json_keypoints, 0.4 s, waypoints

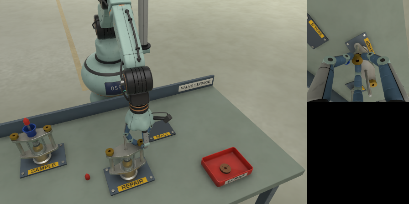R 602 -64 965, 1 0 -100, 52 -86 1, 22, tips 0 -20 146, 15 9 146, -16 10 146. Base. Camera 1126 -243 1566, -73 31 -61, 40 92 0
{"arm": {"points": [600.9, -63.8, 1084.6, 591.6, -45.8, 964.5, 613.1, -81.5, 964.7], "thumb": [0.0, -20.2, 146.3], "index": [15.4, 8.6, 146.3], "middle": [-15.9, 9.8, 146.1]}, "base": [0.0, 0.0, 0.000]}

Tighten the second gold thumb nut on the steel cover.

{"arm": {"points": [600.8, -63.1, 1085.0, 599.7, -50.2, 964.9, 604.5, -76.4, 965.1], "thumb": [0.0, -2.0, 137.2], "index": [-7.1, -2.8, 132.4], "middle": [4.7, -3.7, 133.0]}, "base": [-0.4, 0.1, 0.000]}
